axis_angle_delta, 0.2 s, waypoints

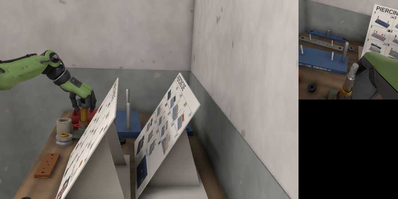R 474 -379 110, 30 16 -94, 46 -89 0, 22, tips 15 21 125, 15 73 126, 6 43 74, -10 40 66. Base. Camera -557 -1371 518, 80 55 -25, 57 -82 3

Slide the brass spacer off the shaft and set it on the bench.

position: 0.0 0.0 0.1; gripper: 2.0; thumb: 0.0 0.1 0.0; index: 0.0 -0.1 0.0; middle: 0.0 0.0 0.0; ring: 0.0 0.1 0.0
base: 0.0 0.0 0.0
